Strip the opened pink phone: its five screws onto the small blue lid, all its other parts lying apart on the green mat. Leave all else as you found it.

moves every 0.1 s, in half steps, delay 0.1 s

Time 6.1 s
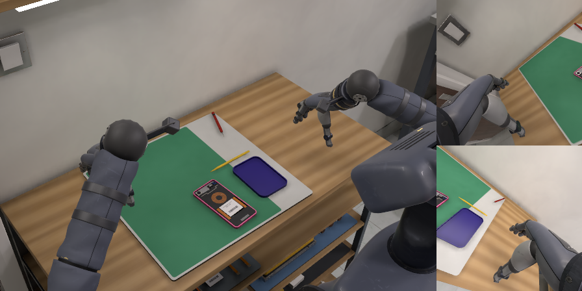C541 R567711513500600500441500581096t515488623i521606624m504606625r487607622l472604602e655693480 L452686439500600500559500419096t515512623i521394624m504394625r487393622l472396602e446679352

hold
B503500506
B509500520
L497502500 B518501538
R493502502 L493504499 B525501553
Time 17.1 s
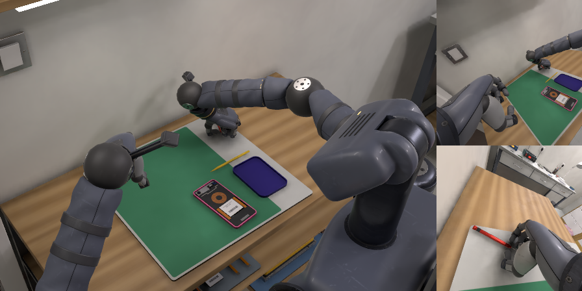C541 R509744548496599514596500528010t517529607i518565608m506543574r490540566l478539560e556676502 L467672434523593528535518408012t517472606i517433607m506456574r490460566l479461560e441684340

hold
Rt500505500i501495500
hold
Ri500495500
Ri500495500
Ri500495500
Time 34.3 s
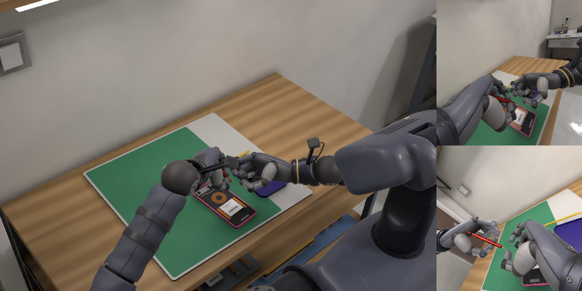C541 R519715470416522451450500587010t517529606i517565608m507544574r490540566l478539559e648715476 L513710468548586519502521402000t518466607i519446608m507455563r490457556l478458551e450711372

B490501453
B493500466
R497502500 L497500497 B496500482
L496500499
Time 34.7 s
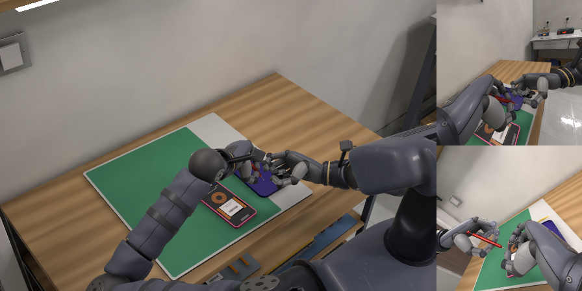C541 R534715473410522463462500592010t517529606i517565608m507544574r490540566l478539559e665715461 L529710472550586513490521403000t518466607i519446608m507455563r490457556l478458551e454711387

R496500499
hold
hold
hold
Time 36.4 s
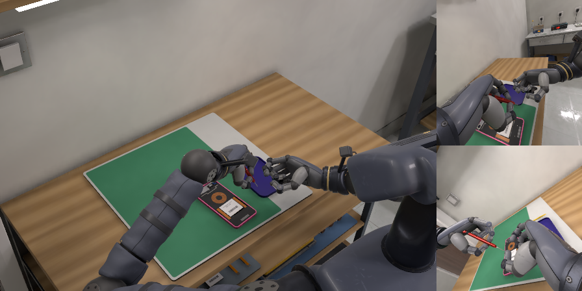C541 R534719473410522463462500592010t517529606i517565608m507544574r490540566l478539559e666719460 L523712469544589509480520404000t518466607i519446608m507455563r490457556l478458551e451710385

L437482476498530524500
L437482476498528524500
L437482476498528524500
L437482476498530524500
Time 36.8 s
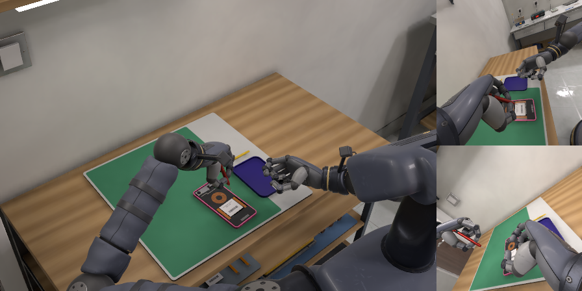C541 R534719473410522463462500592010t517529606i517565608m507544574r490540566l478539559e666719460 L508708464528596500457512411000t518466607i519446608m507455563r490457556l478458551e447703382

L438482477498530524500
L438484477500528526500
L439484476500528526500
L444484477498526522500
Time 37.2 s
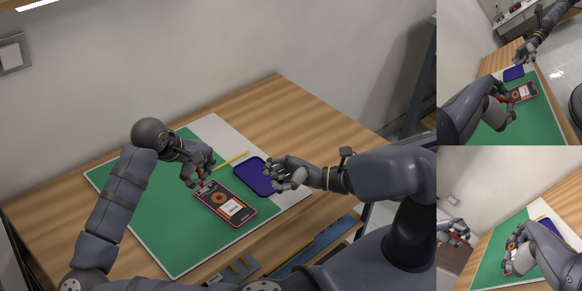C541 R534719473410522463462500592010t517529606i517565608m507544574r490540566l478539559e666719460 L494705459509599495437502423000t518466607i519446608m507455563r490457556l478458551e445697381

L465490486499516514500
hold
hold
hold
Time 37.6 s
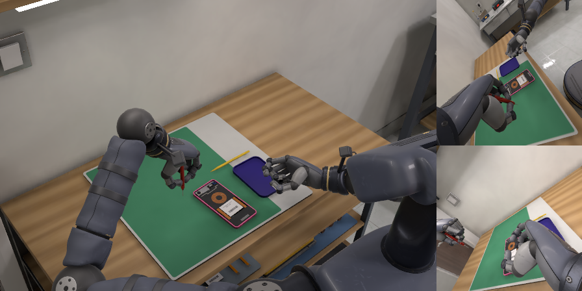C541 R534719473410522463462500592010t517529606i517565608m507544574r490540566l478539559e666719460 L485703455498600494428494431000t518466607i519446608m507455563r490457556l478458551e444694380

hold
hold
Rt513506503i499507504m499499504r500500501
Rt535522500i498530511m498509530r500500517l501498505
Rt546540489i504562500m496551551r496527549l497506529
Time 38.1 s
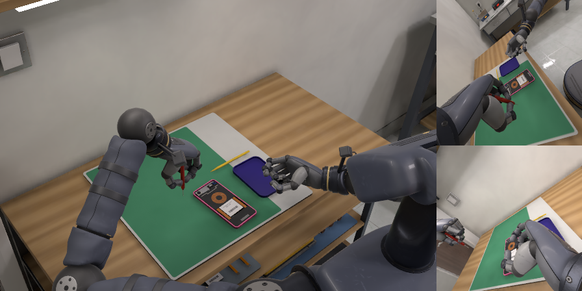C541 R534719473410522463462500592010t520530607i517566609m506544575r490540566l478539559e666719460 L485703455498600494428494431000t518466607i519446608m507455563r490457556l478458551e444694381

Rt536553475i508565487m498596532r493579546l487541544
Rt508555467i510546480m500596500r493598516l476575526
Rt490540473i507517489r496575487l482573500
Rt492518485i503503497l494537490
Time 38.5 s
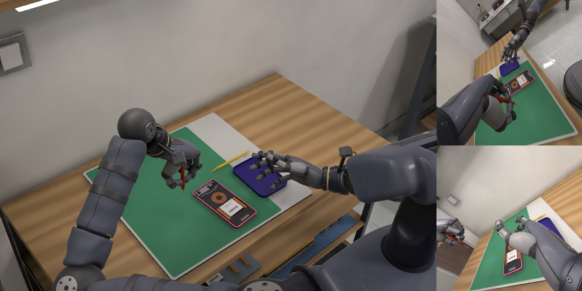C541 R534719473410522463462500592035t570584587i523637603m503630620r483608619l463574605e666719460 L485703455498600494428494431000t518466607i519446608m507455563r490457556l478458551e444694381

Rt495502500i500478514m500499501r500510491l501509493
Rt500488513i497430514m500451520r501478513l502494504
Rt493477522i495406479m501403499r505423512l509459510
Rt480469523i495428449m501403458r507399475l517427488
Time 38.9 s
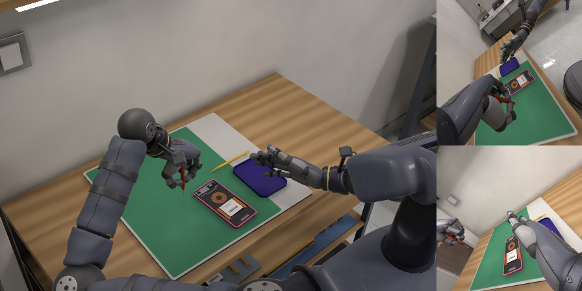C541 R534719473410522463462500592011t560599578i525613616m504637616r483636605l459613594e666719460 L485703455498600494428494431000t518466607i519446608m507455563r490457556l478458551e444694381

Rt477476516i497470454m500442442r506427445l517434460
Rt484486508i499496480r503473445l514467455
Rt493494502i500500494l506496471
Rt498496501i500501495m500500493l501500492
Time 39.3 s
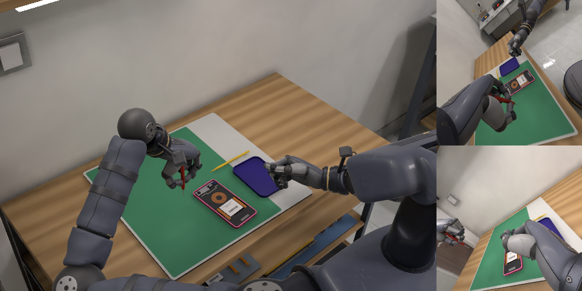C541 R534719473410522463462500592000t537569601i520541568m505540571r490537567l478537566e666719460 L485703455498600494428494431000t518466607i519446608m507455563r490457556l478458551e444694381

Rt498497501m500501495l500500497
R498498499497500500500t499498500l500500498
R497496495489498504500t499499500
R492492488481496507500
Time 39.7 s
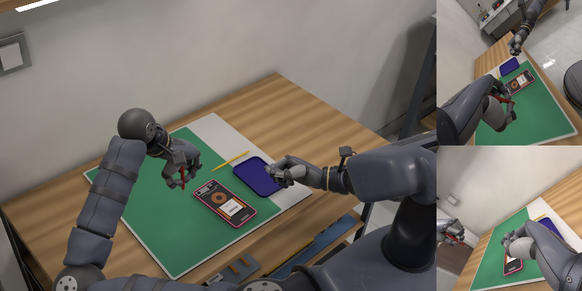C541 R534719473410521463462501592000t535565602i520542563m505540564r490538559l478537556e666719460 L485703455498600494428494431000t518466607i519446608m507455563r490457556l478458551e444694381

R487488484470494511500l500500499 Lt498495497i501507496
R484482482457492514500e490496510
R484476479448490516500e489492514
R482470478438490519500e486492514 Lt499496497i501506496
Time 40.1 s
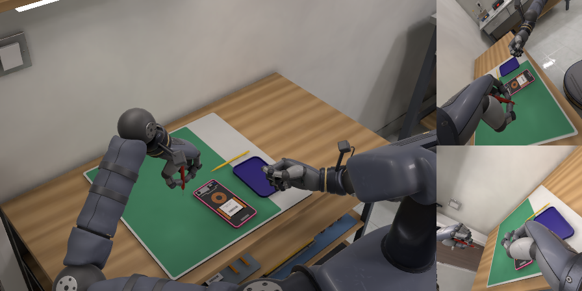C541 R531715470411505456457519588000t535565602i520542563m505540564r490538559l478537555e664719461 L485703455498600494428494431000t516466607i519446608m507455563r490457556l478458551e444694381

R480466481428488521500e482494516 Lt500498498i501504497
R479460485418486523500e479492516 Lt501499499i501504498m500500502r500501502l501501502
R479458488408486523500e478492518 Lm500500503
R480456496403486521500e475490518 Lr500501503l501501502
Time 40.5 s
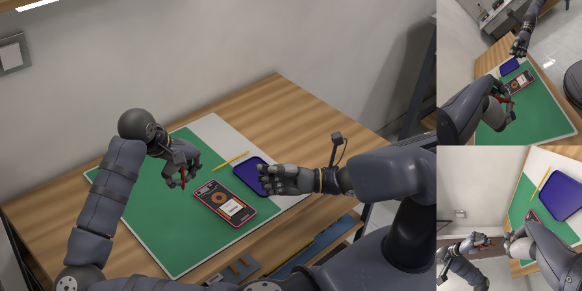C541 R527707465417466456444553564000t535565602i520542563m505540564r490538559l478537555e660718464 L485703455498600494428494431000t516466607i519446608m507455563r490457556l478458551e444694381

R478460505395484520500 Lm500501502
R479464516390484520500
R478470523385484519500
R477476531382486517500e471484520
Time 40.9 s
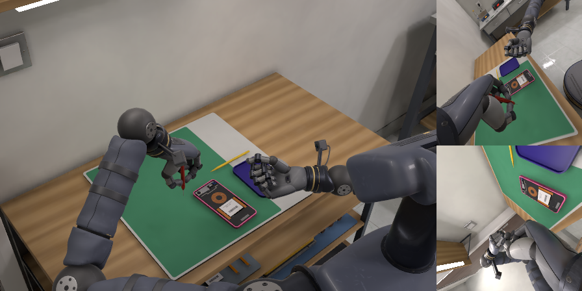C541 R523696468429431490430571504000t535565602i520542563m505540564r490538559l478537555e654716468 L485703455498600494428494431000t517466607i519446608m507456566r490458559l479459553e444694381

R477486538382486517500e469484519
R476498542382488517500e466482519
R474510544381490515500e468478520
R476518545384492515500e469478519
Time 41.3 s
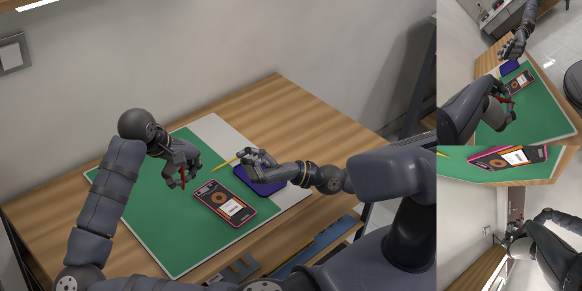C541 R518693478436438545425537445000t535565602i520542563m505540564r490538559l478537555e647712472 L485703455498600494428494431000t517466607i519446608m507456566r490458559l479459553e444694381

R477526543388496516500e469480516
R480534540392500514500e470478514
R482540534398504514500e473478514
R486544530405508515500e474478512
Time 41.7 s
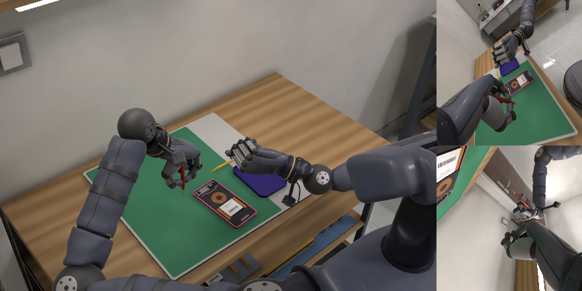C541 R513701489438486578427473437000t535565602i520542563m505540564r490538559l478537555e640707476 L485703455498600494428494431000t517466607i519446608m507456566r490458559l479459553e444694381

R488544527413510514500e475478511
R492542525422512513500e478478511
R496540520429514511500e480480509
R499536517438516509500e481480507
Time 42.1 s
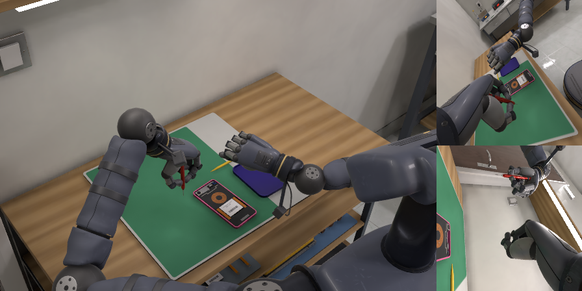C541 R510712495443533575429435474000t535565602i520542563m505540564r490538559l478537555e635703479 L485703455498600494428494431000t517466607i519446608m507456566r490458559l479459553e444694381

R500530513450516508500e484480507
R501528508460514508500e488486505
R502522507469512506500e489490504
R503514505477508502500e493492502
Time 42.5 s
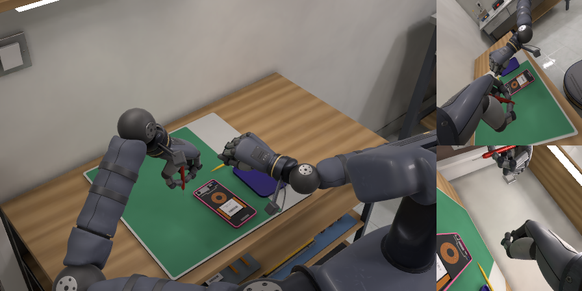C541 R511720498448557563433427511000t535565602i520542563m505540564r490538559l478537555e631699480 L485703455498600494428494431000t517466607i519446608m507456566r490458559l479459553e444694381

R502508504486506501500e496494502
hold
hold
R491526495500500500500 L533518507500498500500
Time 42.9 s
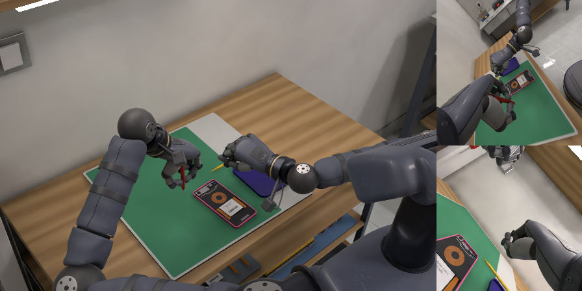C541 R511723498450564558435428523000t535565602i520542563m505540564r490538559l478537555e630698480 L485703455498600494428494431000t517466607i519446608m507456566r490458559l479459553e444694381

R482552490 L568536515500494500500
R484554492 L580544519500494500500
R487540494e485522493 L580544519500494500500
R491528495 L581544518500494500500
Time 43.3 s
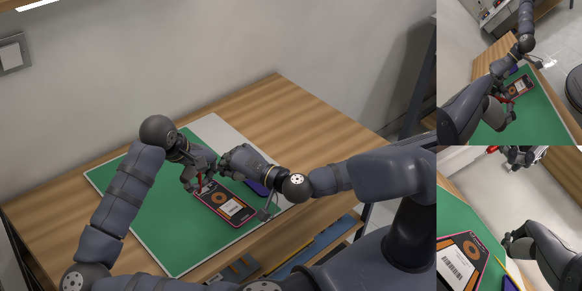C541 R508732497450564558435428523000t535565602i520542563m505540564r490538559l478537555e626705478 L499711459498600493430494428000t517466607i519446608m507456566r490458559l479459553e448699387

R494520495 L577542517500494500500t500498498l500500501
R497512497 L564548517
L549554512501498498500
L532548508
